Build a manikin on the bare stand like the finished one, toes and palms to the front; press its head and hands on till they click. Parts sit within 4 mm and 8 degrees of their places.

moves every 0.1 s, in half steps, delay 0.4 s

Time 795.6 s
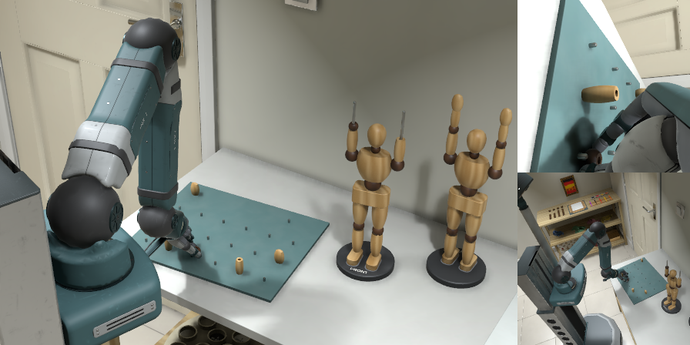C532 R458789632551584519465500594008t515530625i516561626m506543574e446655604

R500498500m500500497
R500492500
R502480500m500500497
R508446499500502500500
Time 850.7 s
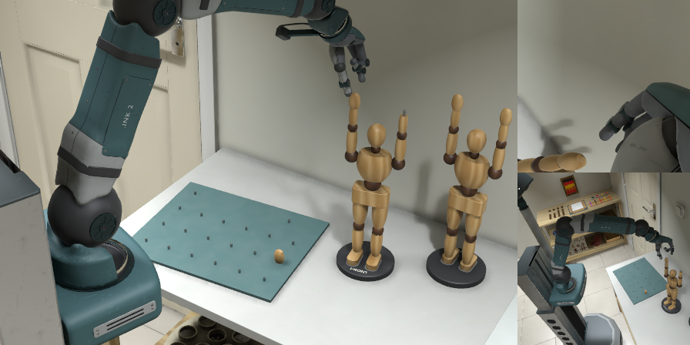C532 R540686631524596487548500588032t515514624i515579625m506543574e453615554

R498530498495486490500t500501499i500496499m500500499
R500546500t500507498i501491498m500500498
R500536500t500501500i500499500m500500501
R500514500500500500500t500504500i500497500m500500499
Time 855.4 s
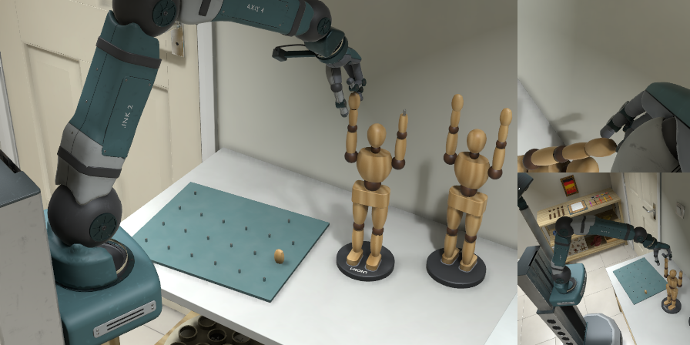C532 R539695628524596486548500588038t515511625i515583626m506544574e452615553

R502500506498492494500t500511500i500489500
R503500512495486490500t500511500i500488500
R503502514493480485500t500511500
R503500512493480483500t500503500i500493500
R502492506495484486500t500503500
R500484502497488490500t500502499i500495499
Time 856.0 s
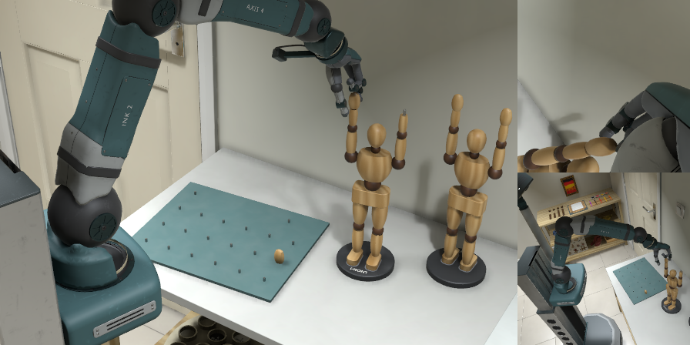C532 R539695628526596487547500588030t515516625i515578626m506544574e452615553

R498486500t500508498i501492498m500500498
Rt500502500i500500499m499500500
Ri500502501m500500501
hold
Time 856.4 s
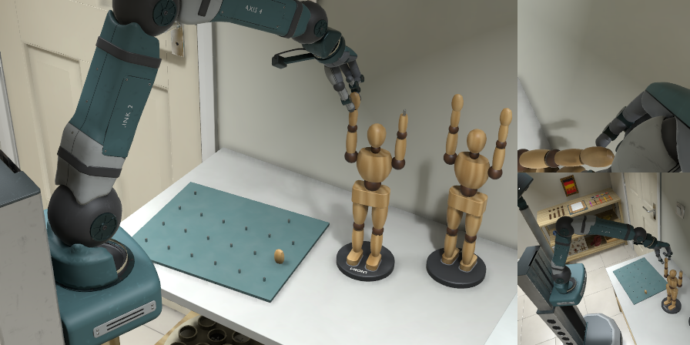C532 R540695631537592486535500594017t515524625i515568626m506544574e452615554

Rt500504500i500497500
Rt500505500i500494500
Rt500505500i500494500
Rt500504500i500495500
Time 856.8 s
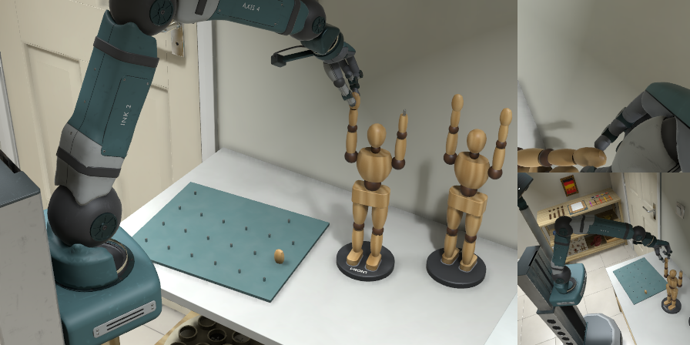C532 R540693631539591487533500595012t515528624i515565625m506544574e451615553

Rt500504500i501494500
Rt500502499i500496499
Rt501505498i501494498m500500497
hold
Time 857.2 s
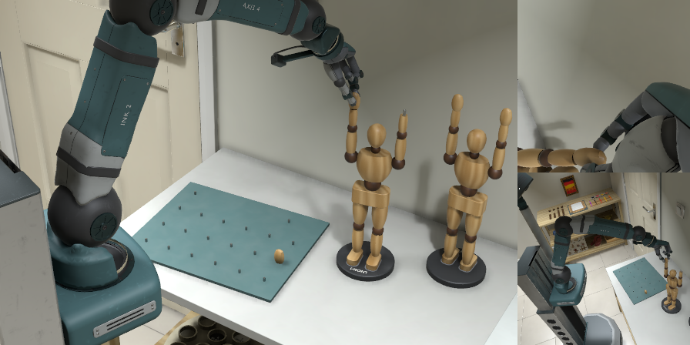C532 R540693631539591487533500595006t515532624i515561626m506544574e451615553

Rt501508498i501493498m500500497
Rm500500497
hold
Rt500506499m500500497
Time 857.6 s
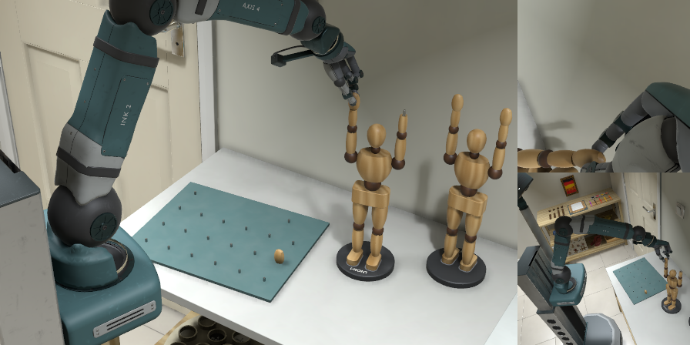C532 R540693631539591487533500595005t515532624i516559626m506544574e451615553

hold
Rm500500497
hold
Rt501505499i501496499m500500499
R500502500t500502500i500499500m500500501
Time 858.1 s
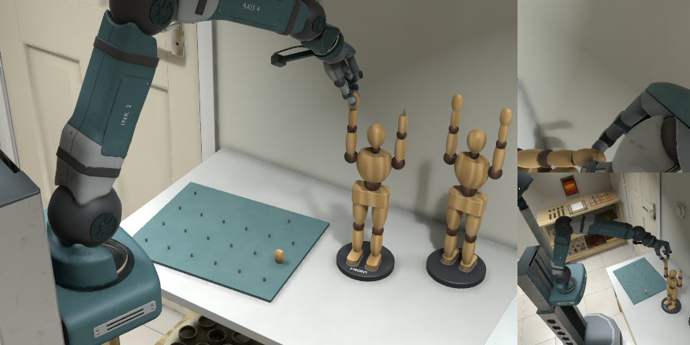C532 R540693631539591487533500595004t515533624i516559626m507544569e451615553

R500504500t500499500i500501500
Rt500497500i499503500
R502500500t500495500i499505500
R502498498502506506500t501484499i500518499m500500502
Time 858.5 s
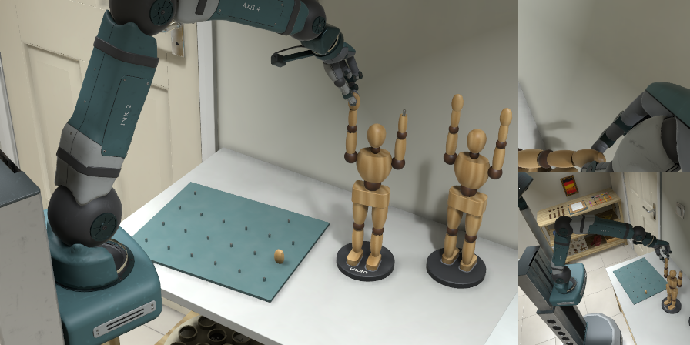C532 R540693631539591487533500595004t515532625i516559626m507544567e451615553

R502498496503512512500t501481499i500522499
R500502494505516514500t500486499i500516499m500500502
R499504492505516512500t500493500m500499505
R497506492505514510500
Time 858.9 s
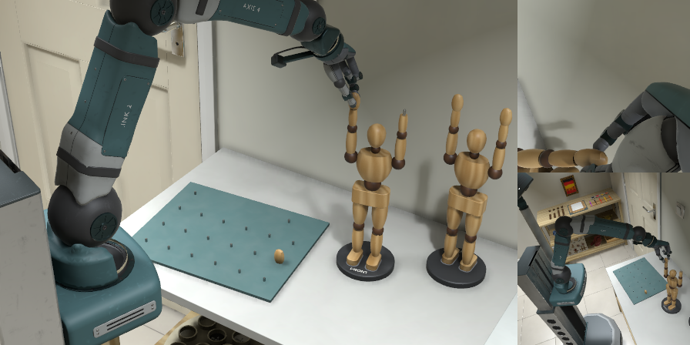C532 R540693631539591487533500594011t515528625i515563626m507544568e452615553

R497506490503512508500
R499506492504508506500
R499504492504506504500
R498502496502504502500
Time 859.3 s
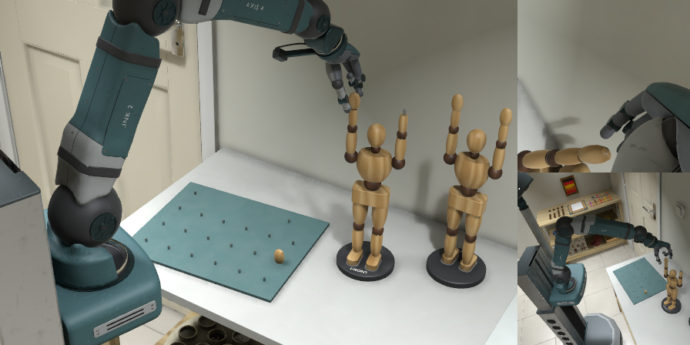C532 R540694630529595486543500590036t515511624i515582625m507543572e452615554

hold
hold
R500508500
R498514498
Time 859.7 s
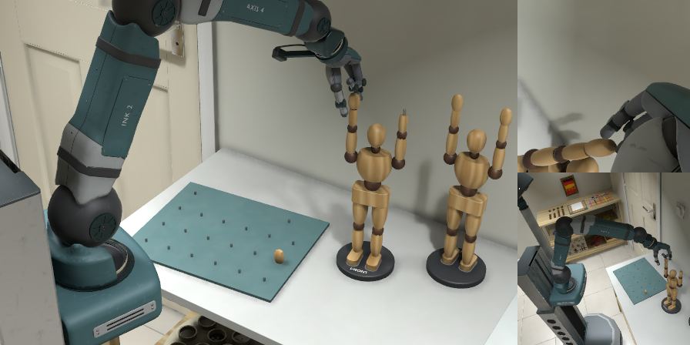C532 R539695628524596487548500588037t515511624i515582625m507543574e452615553

R496516500
R496514502
R498520502
R502528500m499501501
R502526500m499501502
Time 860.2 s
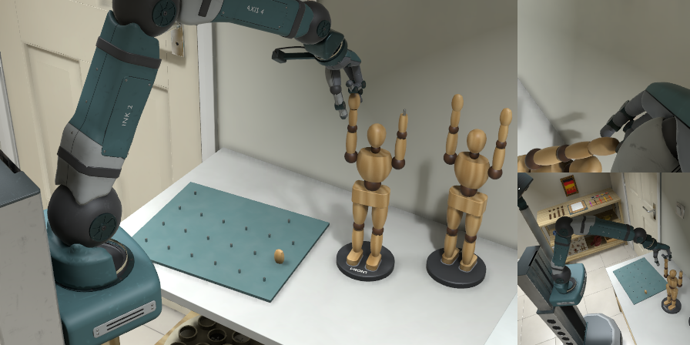C532 R539696628524596486549500587037t515511624i515582625m507543574e453615553

hold
hold
Rm500501505
Rt500501500i500499500m500500505
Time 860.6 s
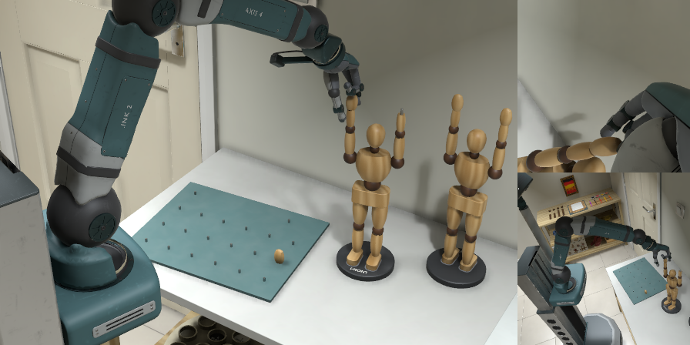C532 R538698628525596488548499587037t515511624i515582625m507543571e453615554

R502510498t500505500i500495500m500500503
R502498498t500509500i501491500m500500501
R502488498t499500500i500501500m500501503
R494484500t500497500m500500503
R465490511500494500500
